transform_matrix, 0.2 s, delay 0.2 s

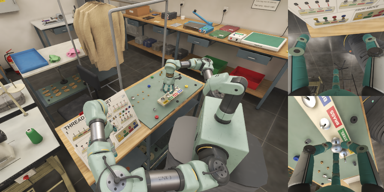R 354 -422 893, 0 0 -100, -9 100 0, 27, tips 0 -21 147, 20 12 146, -18 10 146. L 516 213 1006, 0 0 -100, 0 -100 0, 142, tips 0 82 147, 71 -41 147, -71 -41 147. Base. Camera 181 517 1664, 29 -70 -66, -93 -36 -3
right matrix: -0.996 -0.093 0.000 0.354 -0.093 0.996 0.000 -0.422 0.000 0.000 -1.000 0.893; gripper: 0.027; thumb: 0.000 -0.021 0.147; index: 0.020 0.012 0.146; middle: -0.018 0.010 0.146
left matrix: 1.000 0.001 -0.002 0.516 0.001 -1.000 0.001 0.213 -0.002 -0.001 -1.000 1.006; gripper: 0.142; thumb: 0.000 0.082 0.147; index: 0.071 -0.041 0.147; middle: -0.071 -0.041 0.147
base: 0.000 0.000 0.000

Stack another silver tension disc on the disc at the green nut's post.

right matrix: -0.996 -0.092 0.001 0.354 -0.092 0.996 0.000 -0.422 -0.001 0.000 -1.000 0.886; gripper: 0.011; thumb: 0.000 -0.017 0.145; index: 0.015 0.009 0.144; middle: -0.013 0.007 0.144
left matrix: 1.000 0.001 -0.002 0.516 0.001 -1.000 0.000 0.213 -0.002 0.000 -1.000 1.006
